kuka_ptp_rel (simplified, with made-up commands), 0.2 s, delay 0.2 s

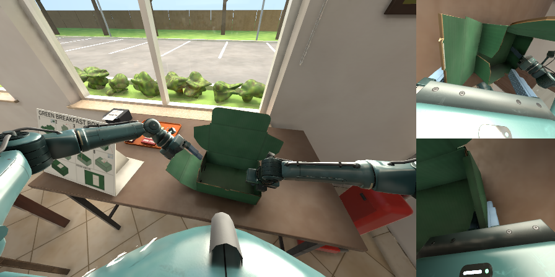R joints 74 42 -109 109 47 -64 91, 447 -172 18, 34 -3 -94, -15 -99 -2, 9. L joints 74 44 -95 83 125 -56 12, 481 117 100, -11 -68 -72, -11 -72 69, 110. Torso joints 414. Base. Head 5 42. Camera 110 8 569, 74 6 -67, 8 -100 0

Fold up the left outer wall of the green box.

R: GRIP(0.0)
L: PTP_REL {A1 1.80, A2 -1.87, A3 0.01, A4 1.92, A5 -1.36, A6 0.48, A7 4.95}
